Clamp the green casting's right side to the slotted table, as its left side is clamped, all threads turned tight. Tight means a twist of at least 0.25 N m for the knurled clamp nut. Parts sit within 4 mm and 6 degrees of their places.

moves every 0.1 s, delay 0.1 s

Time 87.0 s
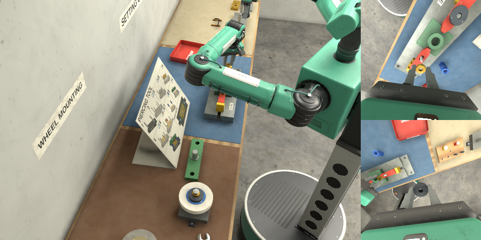C545 R583717656500600500538501593036e673688668 L561756608497599514402500478027e519698517

hold
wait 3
L500501498
L500504498
L500510498e500503501
L500514498
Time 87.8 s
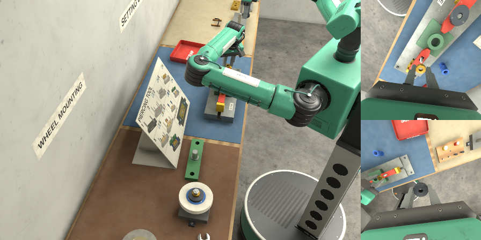C545 R583717656500600500538501593036e673688668 L561758608497599514402500478027e519699517

L501515498
L501515498
L500515498
L500514499
L501513499
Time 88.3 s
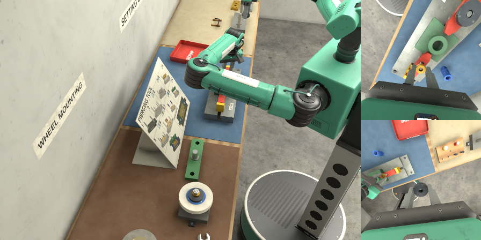C545 R583717656500600500538501593036e673688668 L560767607497599514402500478027e518702517

L501511499
L500507498
L500503498
hold
hold
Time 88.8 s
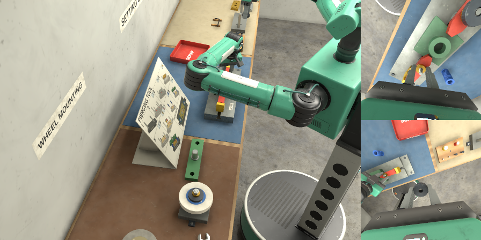C545 R583717656500600500538501593036e673688668 L560771607497599514402500478027e518705517

L501501499500500500514
hold
hold
hold
R500500496 L500495499
R498503493500498500500 L500489499
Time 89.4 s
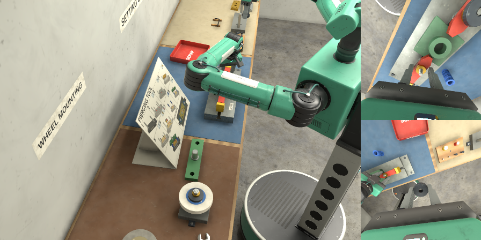C545 R583717656500600499538501593036e673688668 L561772607497599514402500478041e518705517

R495509486500495500500 L500479497
R490516478500492500500 L499466493
R486523468500489500500 L497456486499500500500
R482530459501486500500 L494452476498500500500
R478534451501483501500 L491453466497500499500e495476470
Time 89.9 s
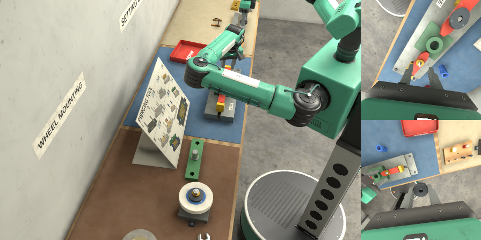C545 R580723649500600499530501596036e668691668 L560761606497599514402500478041e518699514

R475536445500481501500 L489457456497500499500
R474536444500480500500 L487466447496500499500
R476536448500482500500 L485479440495500499500
R480533456500484500500 L485490439495500498500
R485527466499487500500 L487497443495500498500
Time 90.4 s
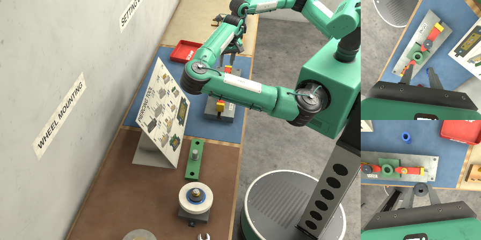C545 R566744620500600500494500600036e649699662 L553738580498600508402500479041e514690491

R490519475499491500500 L489499451496500499500
R495512484500495501500 L491500461496500500500e501504464
R498506492500497501500 L494500472497500500500e502502475
L498499483
L499499491499500500500
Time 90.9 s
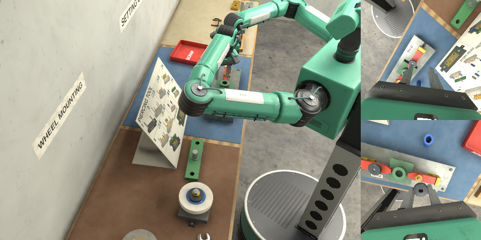C545 R560754607500600500479500598036e640704658 L547738557500600502402500479041e514692469

hold
hold
hold
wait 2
R502499501 L503499501
hold
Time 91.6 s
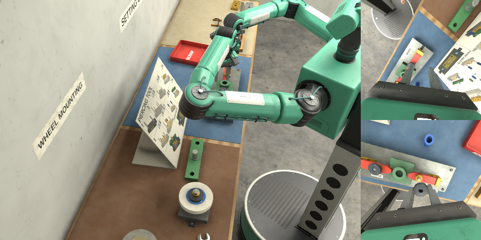C545 R560754608500600500478500598036e640704658 L546738554500600501402500479041e514693466

L502499501
hold
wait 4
R501500499
R500502497
R498506496
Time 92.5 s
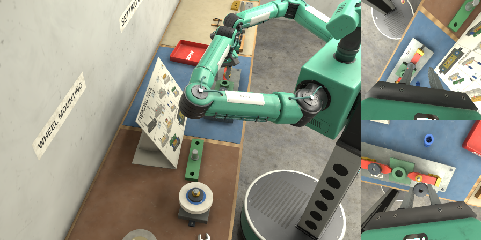C545 R560755608500600500479500598036e640705658 L546738555500600501402500479041e514693467

R497510496
R499515497
R500518498
R501517500
R502515500
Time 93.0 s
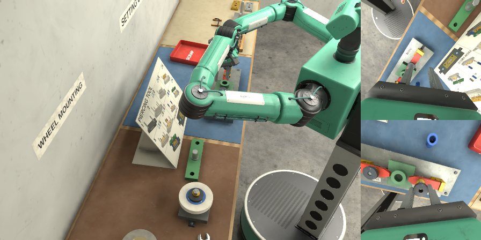C545 R559761606500600500479500598036e638708657 L546738555500600501402500479041e514693467

R502512500e500503500
R502509500e500502500
R501506500
R501504500
hold
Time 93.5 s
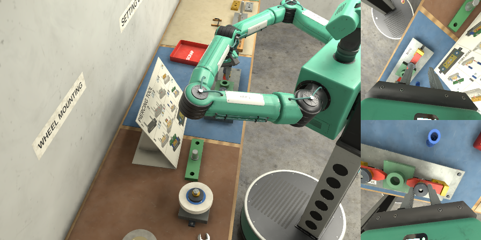C545 R559768606500600500479500598036e638711657 L546738555500600501402500479041e514693467

hold
hold
R502501500500518500500
R502501500500538500500
R502501500500551500500
R502501500500557501500
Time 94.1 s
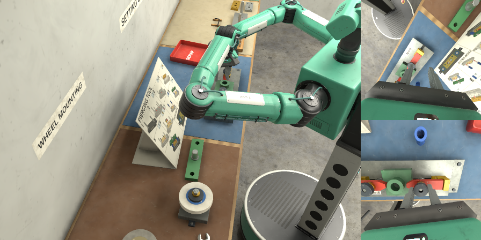C545 R559768606500600500505500600036e638711657 L546738555500600501402500479041e514693467

R501501500500560501500
R501501500500562501500
R501501500500561501500e500499500
R501501500500561501500
R501501500500561501500
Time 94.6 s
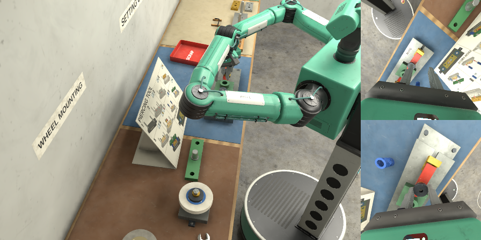C545 R559768606500600500595500532036e638710657 L546738555500600501402500479041e514693467

R501501500500561501500
R501501500500560501500e499497499
R501501500500561501500
R501501500500562501500
R501501500500561500500
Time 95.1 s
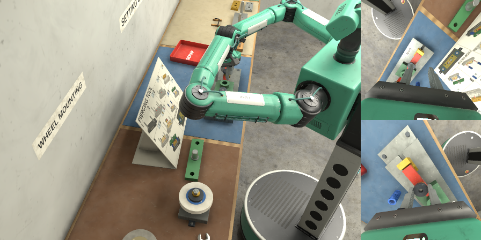C545 R559768606500600499571500429036e638709657 L546738555500600501402500479041e514693467

R501501500500561500500
R501501500500562501500
R501501500501562501500e500498500
R501501500500561500500
R501501500500561500500
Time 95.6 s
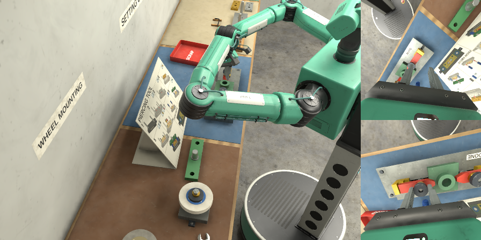C545 R559768606500600499467499406036e638708657 L546738555500600501402500479041e514693467

R502501500500561500500e499496499
R502501500500561500500
R502501500500560500500
R502501500500560500500
R502501500500559500500
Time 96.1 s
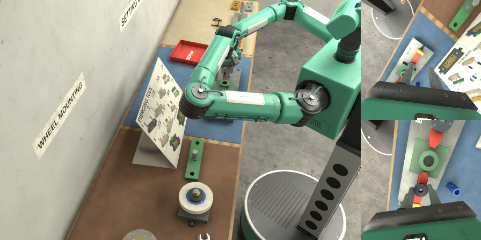C545 R559768606499600499401499487036e638706657 L546738555500600501402500479041e514693467

R502501500500553500500
R501501500500542500514
R501501500500524500500
hold
hold
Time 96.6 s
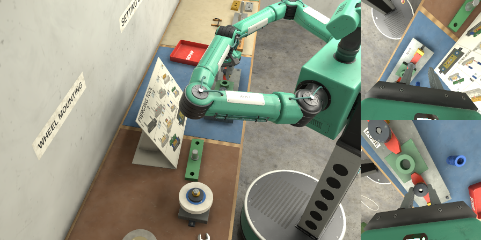C545 R559768606499600499417500555036e638705657 L546738555500600501402500479041e514693467

hold
R502500500500500500500
hold
hold
hold
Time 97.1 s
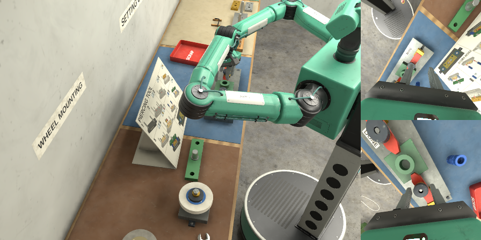C545 R559769606499600500417500556050e638705657 L546738555500600501402500479041e514693467

R501499500
hold
R501499500500497500500
R501499500500482500500 L502499500
R501499499500464500500e500500500
R502499500500450500500
R502499500500443500500
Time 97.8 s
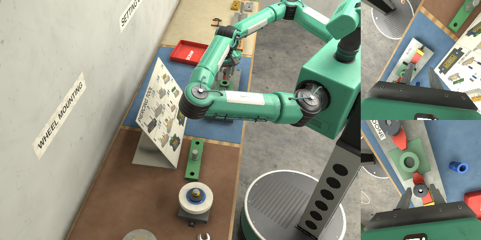C545 R559769606500600499406500533050e638705657 L546738555500600501402500479041e514693467

R501499500500441500500
R501499500500440500500
R501499500500440500500
R502499500500440500500
R502499500500440500500
